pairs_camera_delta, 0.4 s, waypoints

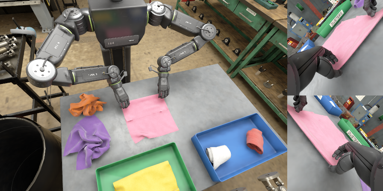R -111 44 827, -4 60 80, 57 67 -48, 27, tips 13 20 105, 18 59 105, 4 59 105, -10 60 102, -23 61 92. L 99 -9 881, -8 61 79, -8 -79 60, 27, tips 13 -20 105, 18 -59 106, 4 -59 105, -11 -59 102, -23 -61 91. Base. Camera 1563, 8 -55 -83

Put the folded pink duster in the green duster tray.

R: position x=-1 y=+5 z=+7 rotation rx=+0.0 ry=-0.1 rz=+0.0 thumb thumb_x=+0 thumb_y=+0 thumb_z=+0 index index_x=+0 index_y=+0 index_z=+0 middle middle_x=-1 middle_y=+0 middle_z=+0 ring ring_x=+0 ring_y=+0 ring_z=+0 little little_x=+0 little_y=-1 little_z=+1 | L: position x=-1 y=+6 z=+8 rotation rx=+0.1 ry=+0.0 rz=+0.0 grip=+1 thumb thumb_x=-1 thumb_y=+1 thumb_z=-1 middle middle_x=+0 middle_y=+0 middle_z=+0 little little_x=+0 little_y=+0 little_z=+0
